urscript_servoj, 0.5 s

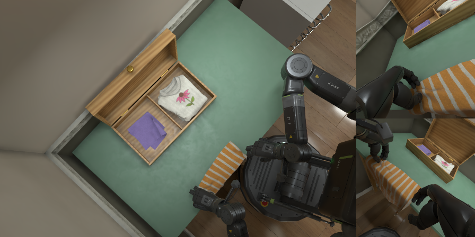R joints 90 19 -93 131 51 -96 119, 345 21 846, -12 18 -98, 99 -7 -13, 30, tips 15 24 124, 24 70 125, 6 70 125, -10 41 66, -21 39 60. L joints 68 59 -73 117 40 -69 62, 502 240 795, 1 0 -100, -100 1 -1, 19, tips 16 -30 124, 24 -63 125, 6 -64 125, -10 -41 63, -21 -39 57. Torso joints 213. Base. Camera 639 171 2115, 5 -14 -99, -93 -36 0
servoj([1.5696, 0.3274, -1.6170, 2.2874, 0.8985, -1.6805, 2.0712]) # right
rq_move(174) # right
set_thumb([0.015, 0.024, 0.124]) # right
set_index([0.024, 0.070, 0.125]) # right
set_middle([0.006, 0.070, 0.125]) # right
set_ring([-0.010, 0.041, 0.066]) # right
set_little([-0.021, 0.039, 0.060]) # right
servoj([1.1793, 1.0308, -1.2787, 2.0388, 0.7020, -1.1979, 1.0848]) # left
rq_move(205) # left
set_thumb([0.016, -0.030, 0.124]) # left
set_index([0.024, -0.063, 0.125]) # left
set_middle([0.006, -0.064, 0.125]) # left
set_ring([-0.010, -0.041, 0.063]) # left
set_little([-0.021, -0.039, 0.057]) # left
set_torso([0.213])
set_base([0.000, 0.000, 0.0000])

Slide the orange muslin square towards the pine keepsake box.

servoj([1.6496, 0.3485, -1.6197, 2.1029, 0.8938, -1.5413, 1.8161]) # right
set_ring([-0.010, 0.041, 0.065]) # right
servoj([1.1776, 1.0319, -1.2803, 2.0391, 0.7017, -1.1969, 1.0842]) # left
rq_move(201) # left
set_thumb([0.015, -0.028, 0.124]) # left
set_index([0.023, -0.064, 0.125]) # left
set_ring([-0.010, -0.041, 0.064]) # left
set_little([-0.021, -0.040, 0.058]) # left
set_base([0.000, 0.000, 0.0001])
